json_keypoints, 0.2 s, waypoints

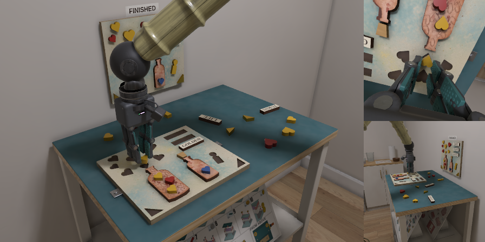R 685 213 52, 0 -1 -100, 12 99 0, 22. Base. Camera 156 582 477, 63 -62 -47, -71 -70 -2
{"arm": {"points": [685.0, 213.4, 171.7, 682.8, 192.1, 51.8, 687.9, 233.4, 51.6]}, "base": [0.0, 0.0, 0.000]}

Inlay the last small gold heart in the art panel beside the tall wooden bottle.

{"arm": {"points": [685.5, 213.3, 166.9, 683.6, 195.1, 47.0, 687.6, 230.3, 46.9]}}
